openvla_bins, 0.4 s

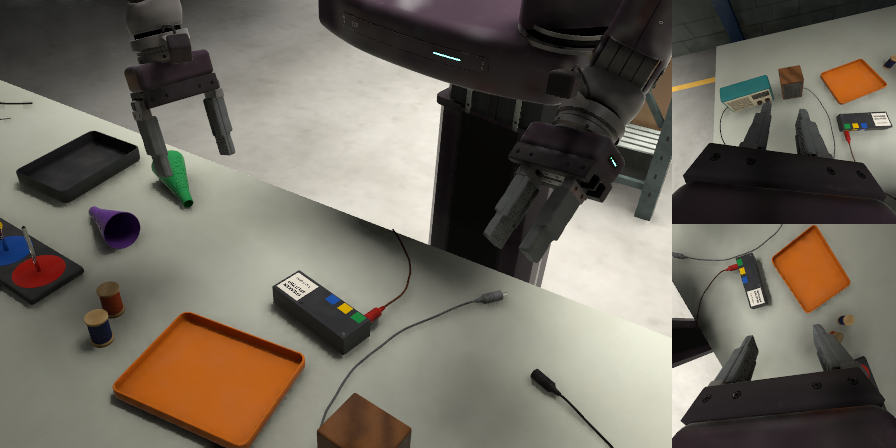R -178 -86 841, 22 92 31, -78 36 -51, 78. L 180 15 669, -55 83 -11, -57 -28 77, 36. Camera 644, -1 -80 -59

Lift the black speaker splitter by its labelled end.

172 178 154 118 127 113 212 103 137 163 164 164 119 97
